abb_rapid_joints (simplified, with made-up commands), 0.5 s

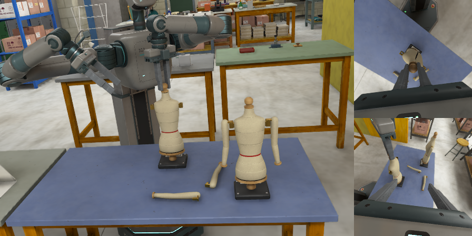R joints 83 96 -57 123 -61 72 -19, 453 -408 430, 43 51 -74, 77 -64 0, 108. L joints 102 -7 -79 90 -77 99 -82, 461 -182 369, 0 0 -100, 3 100 0, 27. Torso joints 677. Base. Camera 1615 -989 759, -75 56 -36, 62 77 -10
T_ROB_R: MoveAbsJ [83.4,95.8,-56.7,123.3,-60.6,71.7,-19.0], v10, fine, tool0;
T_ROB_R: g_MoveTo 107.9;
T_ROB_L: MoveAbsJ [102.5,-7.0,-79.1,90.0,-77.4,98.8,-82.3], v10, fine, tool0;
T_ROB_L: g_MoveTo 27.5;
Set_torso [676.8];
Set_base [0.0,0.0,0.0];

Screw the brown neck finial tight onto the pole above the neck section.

T_ROB_R: MoveAbsJ [83.5,95.8,-56.6,123.3,-60.6,71.8,-18.9], v10, fine, tool0;
T_ROB_L: MoveAbsJ [103.2,-6.8,-79.8,90.0,-76.7,98.2,-111.6], v10, fine, tool0;
T_ROB_L: g_MoveTo 0.0;
Set_base [0.2,0.2,0.0];
